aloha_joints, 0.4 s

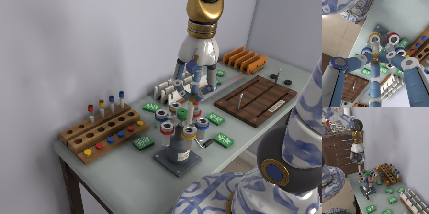R joints 6 -11 -8 129 -2 62 -12, 326 -71 282, 0 -1 -100, 100 -1 0, 12, tips 0 -14 146, 12 7 146, -12 7 146. Torso joints 534. Base. Camera -12 408 653, 55 -60 -58, -71 -70 5
[0.101, -0.194, -0.138, 2.248, -0.035, 1.084, -0.205, 0.08, 0.000, -0.014, 0.146, 0.012, 0.007, 0.146, -0.012, 0.007, 0.146, 0.534, 0.000, 0.000, 0.000]

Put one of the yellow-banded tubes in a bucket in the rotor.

[0.102, -0.174, -0.142, 2.300, -0.035, 1.012, -0.209, 0.00, 0.000, -0.007, 0.142, 0.003, 0.001, 0.141, -0.002, 0.001, 0.140, 0.534, 0.000, 0.000, 0.000]
